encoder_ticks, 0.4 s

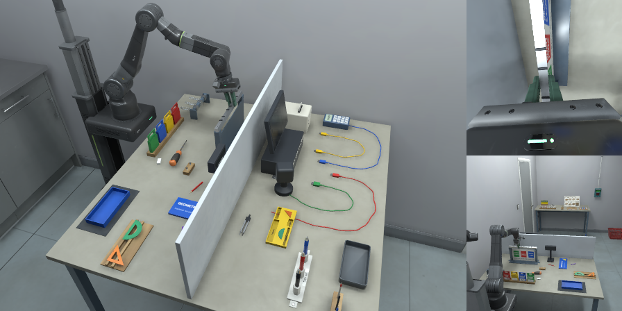R joints -8 41 66 -2 61 -83, 689 16 206, 22 0 -97, -97 -3 -22, 15. Torso joints 485. Base. Camera 1281 -1401 1162, -30 71 -64, 93 36 -4
1956,2512,2798,2023,2737,1108,15,485,0,0,2048

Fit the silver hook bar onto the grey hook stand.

1961,2546,2729,2038,2849,1097,0,485,0,0,2048
